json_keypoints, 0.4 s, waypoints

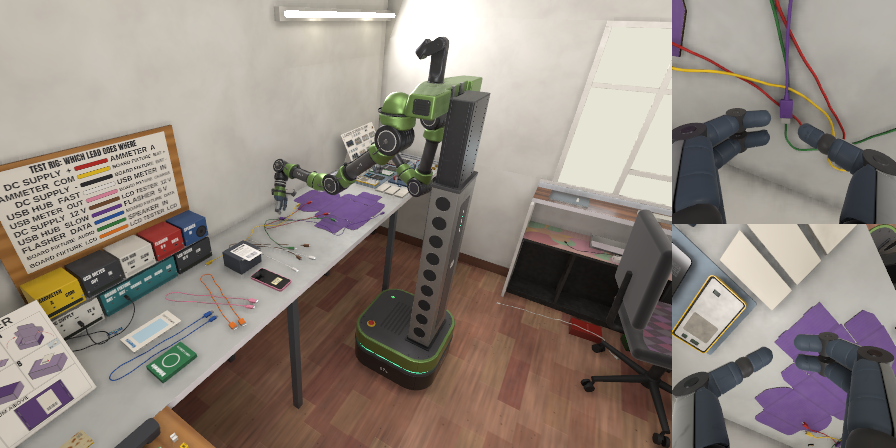R 450 -352 933, -2 4 -100, -79 61 4, 21, tips 0 -20 130, 12 18 131, -12 18 131. L 677 248 848, 3 -3 -100, -43 90 -4, 27, tips 0 23 130, 12 -21 131, -12 -21 131. Base. Camera -497 1472 1757, 48 -72 -50, -82 -57 2
{"right": {"points": [451.8, -357.2, 1052.5, 465.9, -364.5, 931.8, 433.5, -339.3, 933.5], "thumb": [0.0, -20.0, 130.0], "index": [11.5, 18.1, 130.9], "middle": [-11.5, 18.3, 130.9]}, "left": {"points": [673.0, 251.3, 968.1, 667.0, 268.9, 847.3, 687.2, 226.9, 849.2], "thumb": [0.0, 22.5, 129.6], "index": [11.5, -21.1, 130.6], "middle": [-11.5, -21.3, 131.0]}, "base": [0.0, 0.0, 0.000]}

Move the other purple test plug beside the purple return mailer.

{"right": {"points": [452.0, -357.3, 1052.4, 466.0, -364.5, 931.7, 433.6, -339.3, 933.4], "thumb": [0.0, -20.0, 129.9], "index": [11.5, 18.2, 130.8], "middle": [-11.5, 17.7, 130.8]}, "left": {"points": [666.3, 248.8, 920.2, 658.3, 266.0, 799.4, 682.7, 226.0, 801.2], "thumb": [0.0, 21.8, 129.3], "index": [11.5, -21.5, 130.2], "middle": [-11.5, -21.4, 130.9]}}
